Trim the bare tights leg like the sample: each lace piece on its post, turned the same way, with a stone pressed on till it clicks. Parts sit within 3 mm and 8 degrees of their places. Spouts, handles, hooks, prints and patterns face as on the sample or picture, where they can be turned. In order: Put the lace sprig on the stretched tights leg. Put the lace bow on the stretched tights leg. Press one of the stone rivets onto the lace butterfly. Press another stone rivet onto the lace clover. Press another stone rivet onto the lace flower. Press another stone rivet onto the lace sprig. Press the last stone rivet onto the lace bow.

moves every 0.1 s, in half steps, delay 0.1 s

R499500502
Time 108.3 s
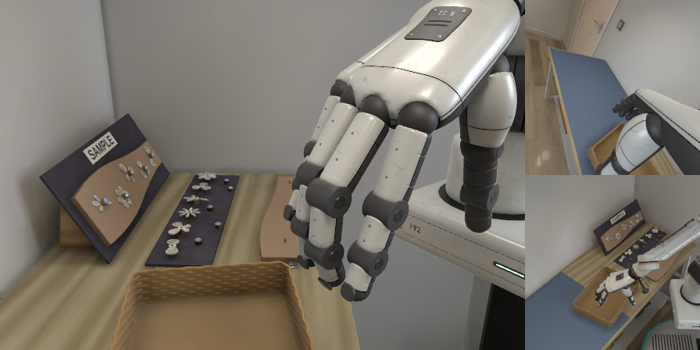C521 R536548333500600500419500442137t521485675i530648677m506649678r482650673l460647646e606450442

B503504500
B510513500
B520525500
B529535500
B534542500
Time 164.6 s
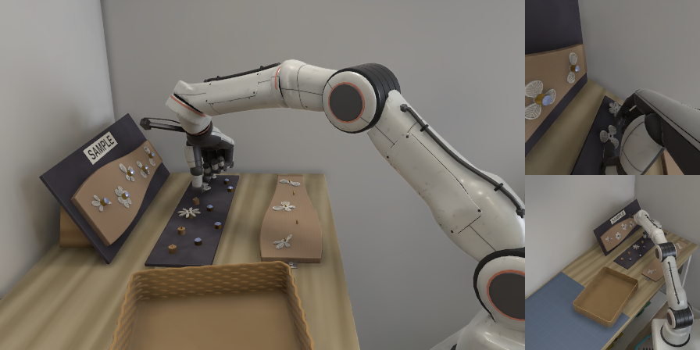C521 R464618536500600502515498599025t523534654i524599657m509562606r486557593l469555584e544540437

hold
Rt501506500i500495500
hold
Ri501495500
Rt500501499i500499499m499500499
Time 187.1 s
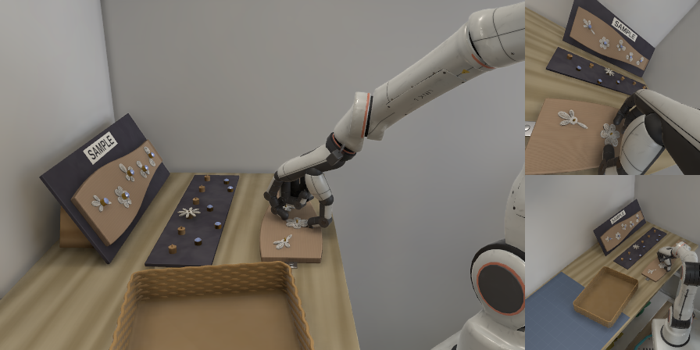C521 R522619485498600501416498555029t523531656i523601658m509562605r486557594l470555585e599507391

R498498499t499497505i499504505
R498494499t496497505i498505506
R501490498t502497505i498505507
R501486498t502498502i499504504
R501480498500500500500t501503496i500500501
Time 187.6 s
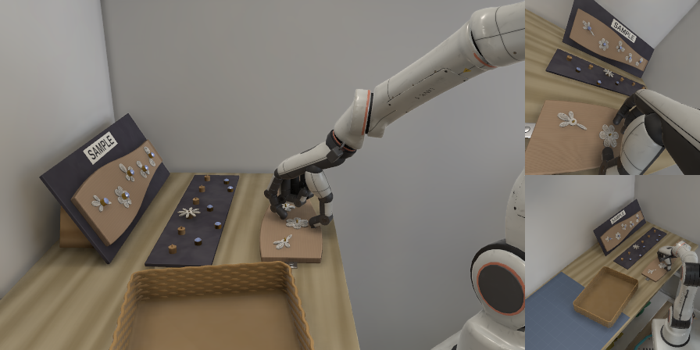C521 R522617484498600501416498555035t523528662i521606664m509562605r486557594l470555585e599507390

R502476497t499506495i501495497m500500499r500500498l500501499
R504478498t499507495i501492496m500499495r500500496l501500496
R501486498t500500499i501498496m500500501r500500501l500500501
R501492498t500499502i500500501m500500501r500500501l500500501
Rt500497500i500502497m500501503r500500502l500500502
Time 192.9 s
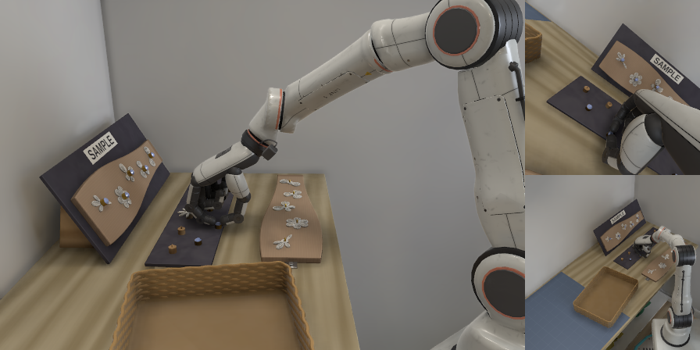C521 R477620484498600500400498508000t524551655i526579657m509562597r486557587l470557578e576513417

R501494498m500500496r500501496l500501497
R501486498m500501496r499501497l500501497
R508472503
R518458509i501494497m500502498r499502498l500501498
R538454522
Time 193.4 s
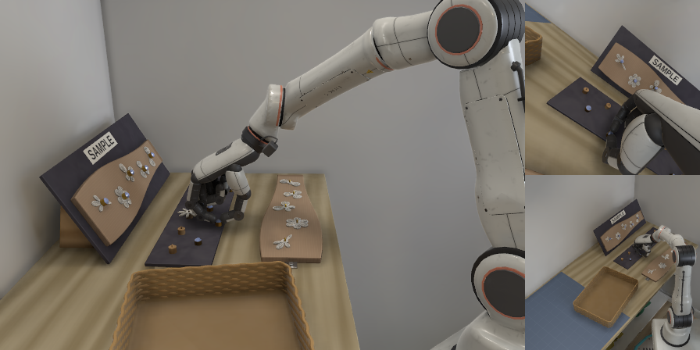C521 R478617484498600500400498508000t524551655i526579657m509562591r486558582l469558574e577513416

R561464535
R581478546m500500499r500502499
R590492550
R592498554
R589502552
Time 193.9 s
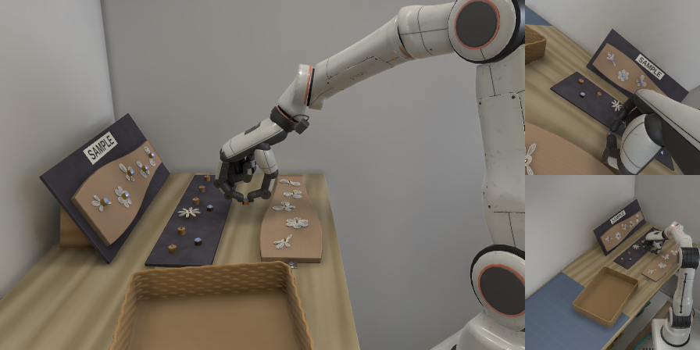C521 R495609494497600501400497508000t524551655i526579657m509564589r486561580l469559572e584511415

R581506546
R569512539
R547516527
R525518514
R510514503
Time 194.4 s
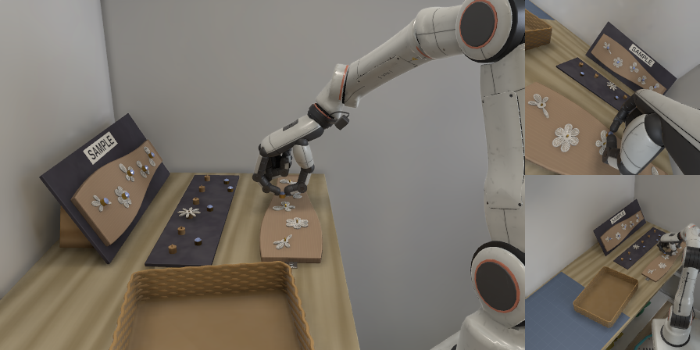C521 R514611505497600500400497508000t524551655i526579657m509564589r486561580l469559572e587512418

R503506500
hold
hold
hold
R500504497
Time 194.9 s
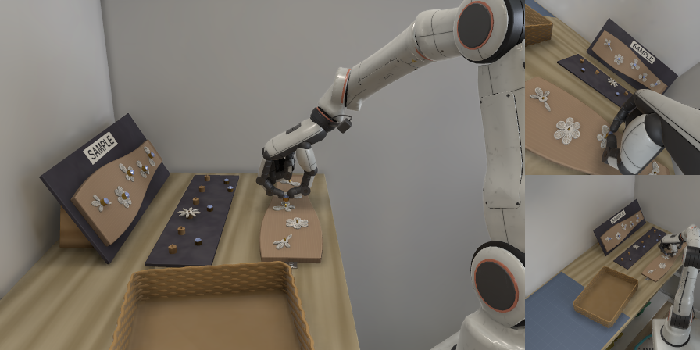C521 R516613506498600500400498508000t524551655i526579657m509564589r486561580l469559572e587512420

R500508497
R501512496
R500510497
R500510497
R501506498
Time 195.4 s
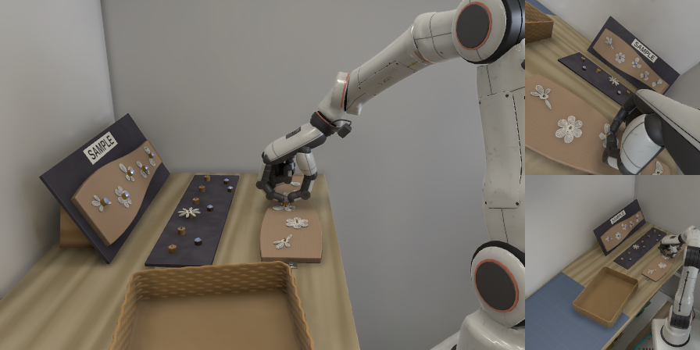C521 R516616506498600500400498508000t524551655i526579657m509564589r486561580l469559572e586512420

R501504498
hold
hold
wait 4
R501498496
hold
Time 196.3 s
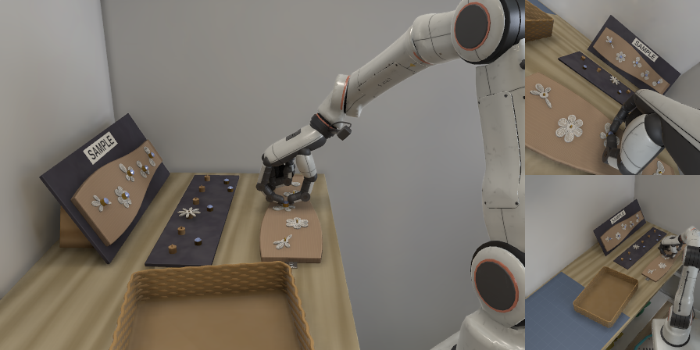C521 R516617506498600500400498508000t524551655i526579657m509564589r486561580l469559572e586512421

hold
R502502497t501508496i501492496
R502506497t502513493i503488493m500500502r500500501l501500501
R501510496t502517491i503484491m500500501
R501516496r499500500
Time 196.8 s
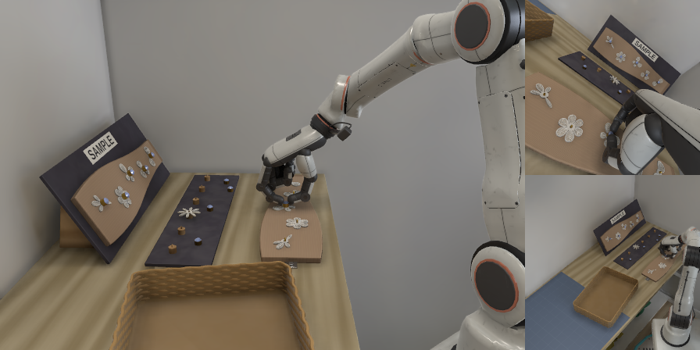C521 R516617506498600500400498508000t524551654i526580657m509564590r486561580l469559573e586512421

R502520497i503483491m500500499r500500499l500500499
R502524497t503518491
R502528497t503517492
R502532497
R502528497
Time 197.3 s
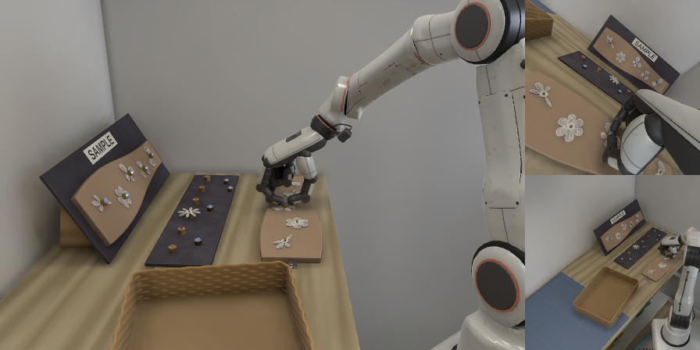C521 R515618506497600501400497508000t524551654i526579656m510564590r486561580l469559572e586513421

R504524495
R504518495
R504510495
R504504495
R502498494
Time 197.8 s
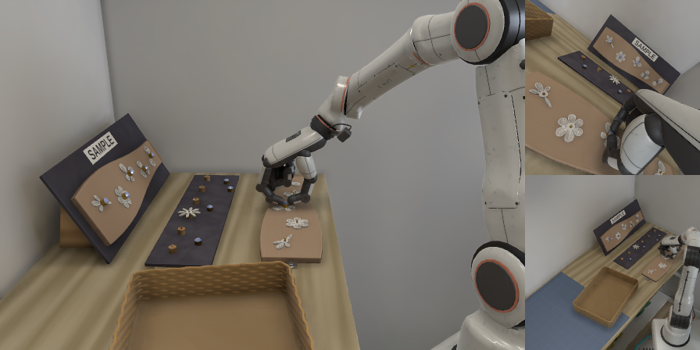C521 R515618506497600500400497508000t524551654i526579656m510563590r486561580l469559572e586513421

R501496496
R501492496
hold
Ri504483490r499501499
hold
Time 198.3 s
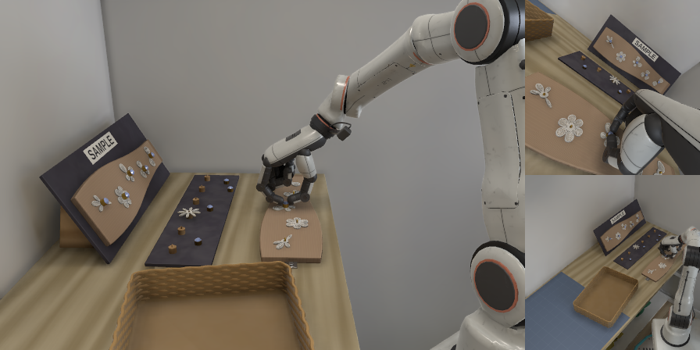C521 R516617506498600500400498508000t524552655i526580658m510563590r486561580l469559572e586513421

hold
R501496496t502513493
Rt502504498i494496497
R498496499t502499500i498504501
Rt503497500i500505501
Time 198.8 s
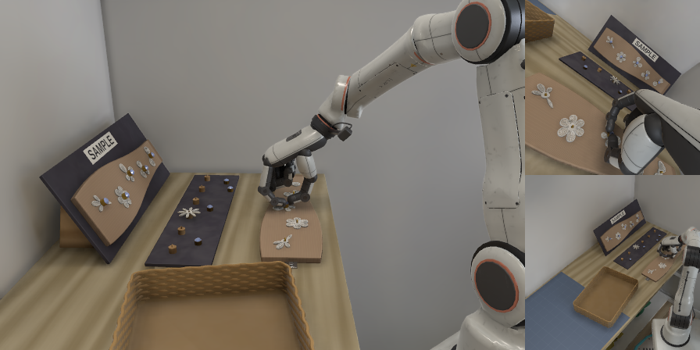C521 R516617505498600500400498508000t521553655i534575656m509563590r485561579l469559572e586512420

Ri502505501
Rt501496500
Rt500495500i498506500m500499505r500498503l501498503
Rt500498500i495505500m500498509r500499505l500498505
R501500498i493504500m500498510r500497510l501498508
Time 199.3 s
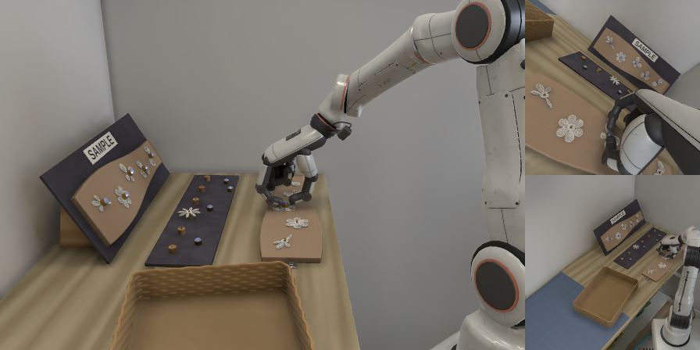C521 R516617506498600500400498508004t525547655i534583657m509563592r485560581l469558574e586512420

Ri493502499m499500509l501498507
R500492497t500498499i496503499m499500506r500501505l501500504
R497480498i497503499m500501504r500500503l501500502
R481470498t500498500i498502500m500500502r500500503l501500503
R461466498r500498503
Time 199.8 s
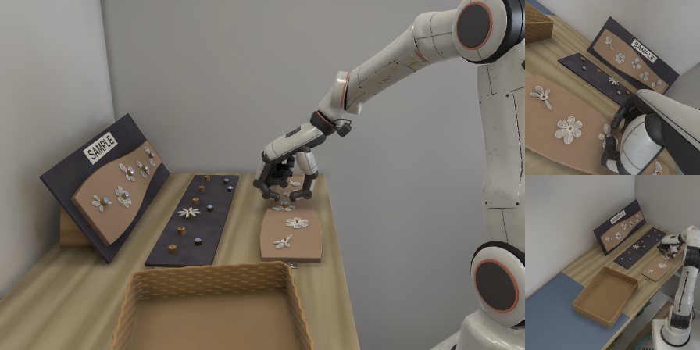C521 R515614506498600500400498508008t524546654i526588656m509562604r486559591l469556582e587512420

R434472497m500500501r500499502
R413480498
R400492498
R397496498
R400502498
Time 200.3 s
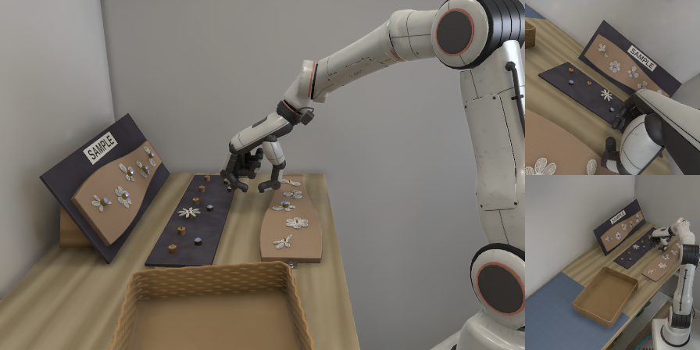C521 R494609506499600500400499508009t524545655i525588657m509562605r486557593l470556584e580514423

R404504499
R420512498
R440518499
R466520498
R484518498
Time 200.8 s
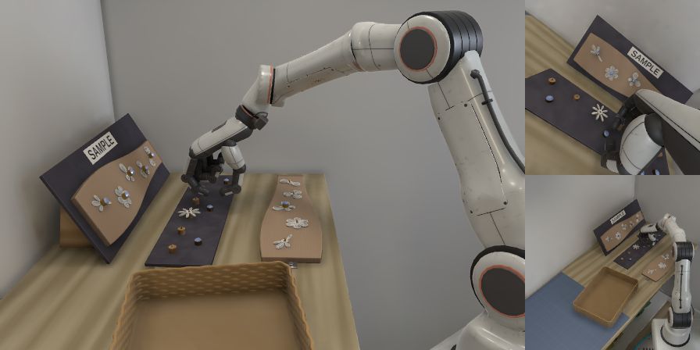C521 R473612506499600500400499507009t524545655i525588657m509562605r486557593l470556584e569520430

hold
hold
hold
hold
hold
hold
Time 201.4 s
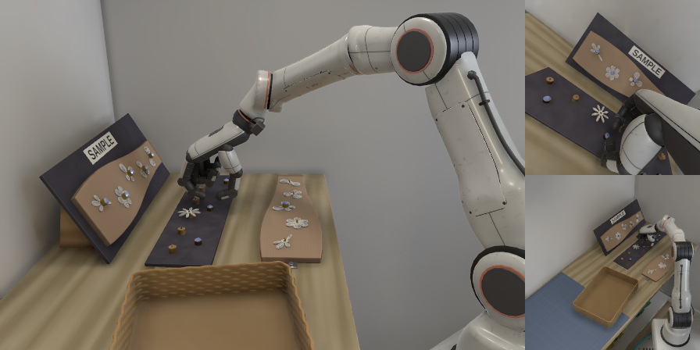C521 R472614506498600500400498508009t524545655i525588657m509562605r486557593l470556584e568521431

R500502500
R497506500
R496512499
R496516499
R497518500
R498516499
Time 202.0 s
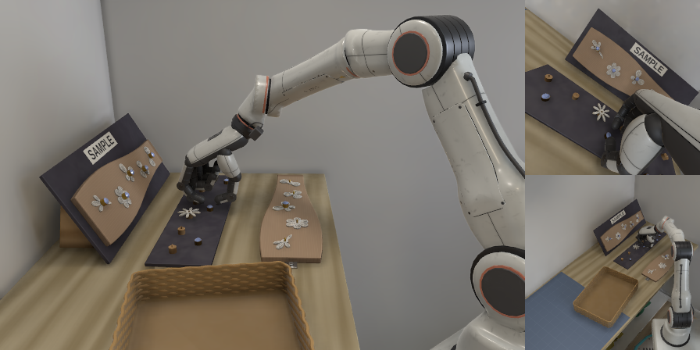C521 R471617506498600500400498508009t524545655i525588657m509562605r486557593l470556584e567522432

R498510499
R500508497
hold
R501500498
hold
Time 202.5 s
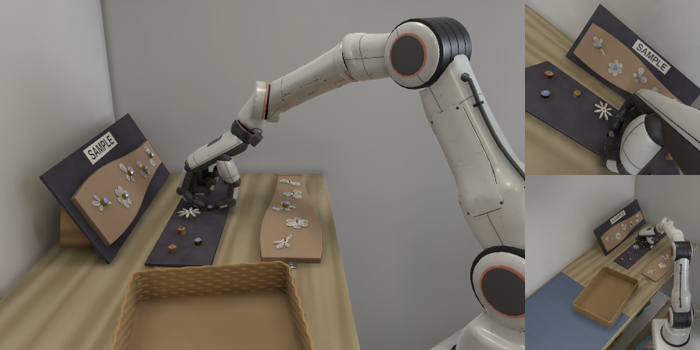C521 R471620506498600500400498508009t524545655i525588657m509562605r486557593l470556584e566523432

R501498498500502500500t500505500i500495500
hold
Ri501495500
Rt500503500i501495500
Ri501495500
Rt500503500i500495500
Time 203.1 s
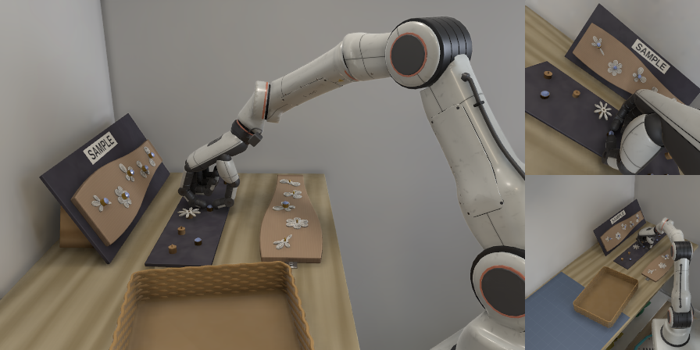C521 R471620506498600500400498509001t524550655i526583657m509562605r486557593l470556584e566523432

Rt500499499i500499499
Rt500502498i500497498m500500499r500500499l500500499
Rm500500496r500500496l501500496
Rt500504499i500496499m500499495
Rm500500495r500500496l501501496
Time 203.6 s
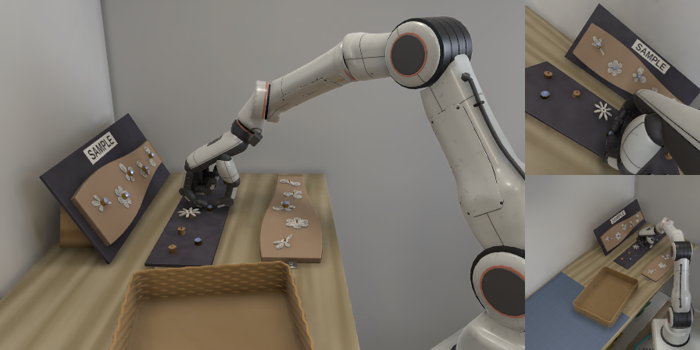C521 R471620506498600500400498509000t524551654i526580656m509562604r486557592l470556583e566523432

Rm500500496r500501496l500501497
Rt501504498m500501496l500501497
Rr500501497
hold
R501496498
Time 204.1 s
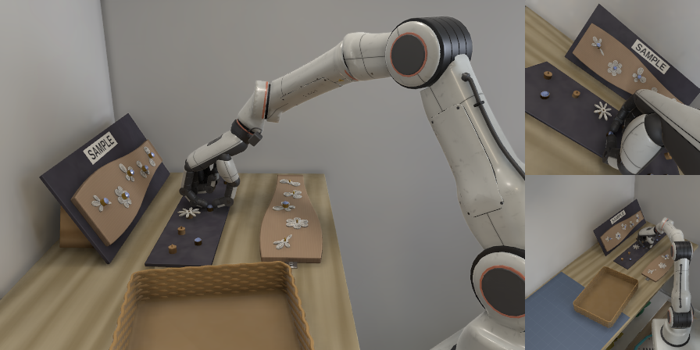C521 R471620506498600500400498509000t524551655i526579657m509562597r486558586l469557577e566523432

R501486498
R507472501
R518458506t501505498i501495498m500500498r500501498l501501499
R539456515t501506498i501494497m500501497r500501497l500501498
R566464523m500501496l500501497
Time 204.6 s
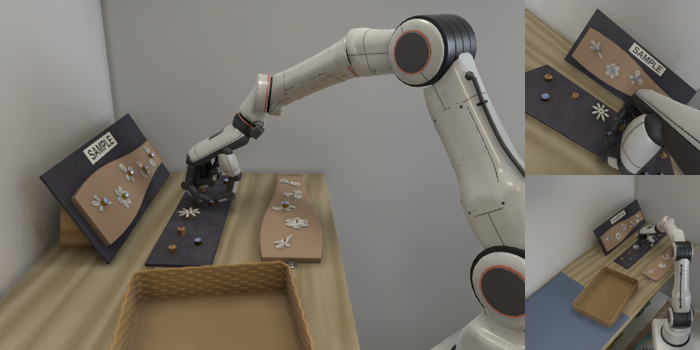C521 R472615507498600500400498508000t524551655i526579657m509562596r486558585l470557577e568521431

R585476531t501507497i501493497m500501496r499501497l500501497
R592488534
R598496537m500500498r499502498
R600500535
R598500537
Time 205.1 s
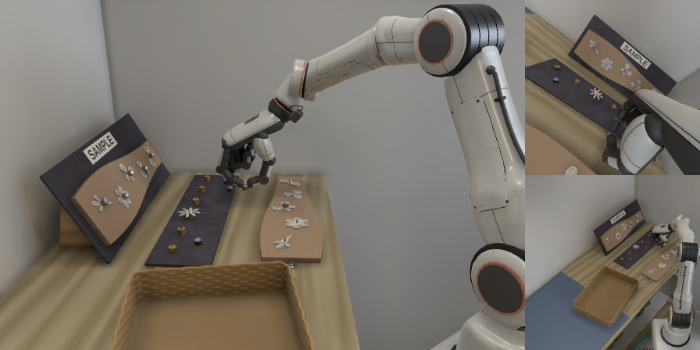C521 R494609515497600501400497509000t524551655i526579657m509564590r485560581l469559573e577518430

R597502535
R585506531
R571510526
R549514515
R525516507
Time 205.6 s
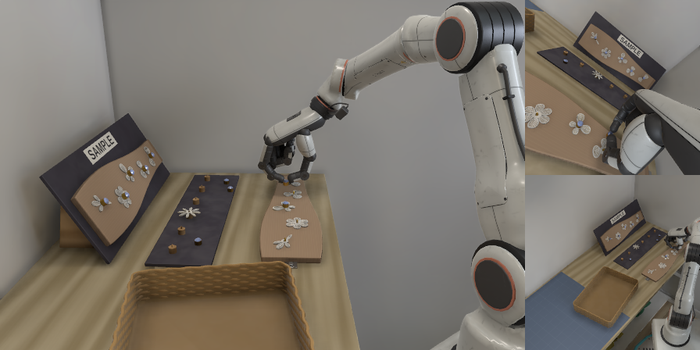C521 R518610524497600501400497509000t524551655i526579657m509563590r485561580l469559573e585518432

R509512502
R503506500t500505498i501495497m500501499r500501499l500500499
Rt500504499i501497498m500500501r501500500l501500500
Rm500499503r500499502l501499502
Rt501504498m500499504r500498503l501499503
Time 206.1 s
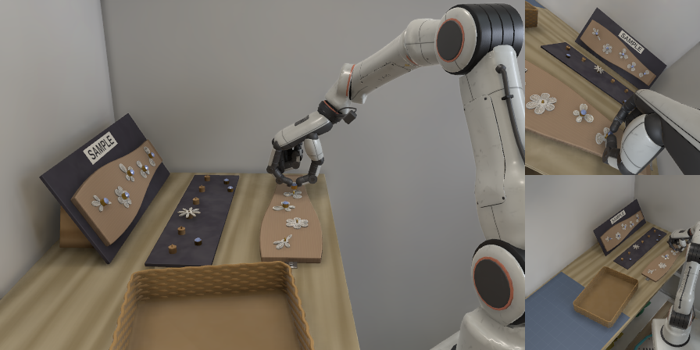C521 R522613526498600500400498509000t524551655i526579657m509564590r486561580l469559573e585518434

R498500499
R497504498
R497508498
R500512497m500500501r500500501l501499501
R500512497
